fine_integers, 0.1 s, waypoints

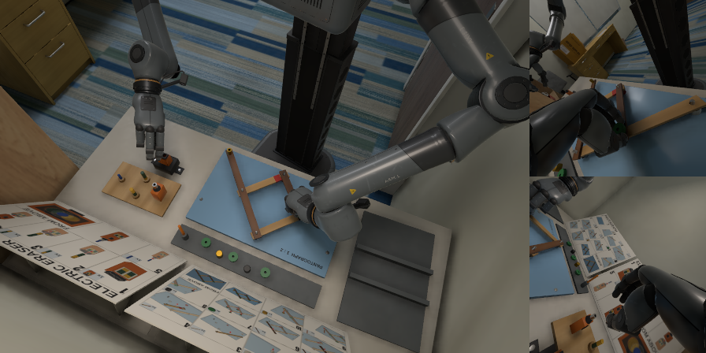R 533 -118 989, 46 11 -88, 58 72 39, 30, tips 17 23 123, 26 70 124, 6 70 124, -13 40 67. L 412 260 879, 0 -1 -100, 33 94 -1, 15, tips 17 -31 123, 25 -62 124, 6 -62 124, -14 -43 56. Base. Camera 753 355 1696, -40 -25 -88, -57 82 3
53302,-11772,98946,9792,25224,3850,3017,1705,2344,12325,2562,6993,12438,560,7030,12414,-1309,4013,6708,41209,26025,87885,5210,30965,-105,1486,1705,-3054,12251,2488,-6213,12437,560,-6167,12432,-1357,-4303,5649,0,0,0

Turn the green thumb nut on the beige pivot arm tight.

53295,-11821,99037,9789,25224,3856,3054,1710,2295,12330,2555,7015,12442,560,7050,12420,-1305,4036,6655,41302,25868,87939,6283,30777,-88,30,1802,-5040,11559,2388,-5207,12116,560,-5159,12011,-1345,-4278,5633,-1,8,-1
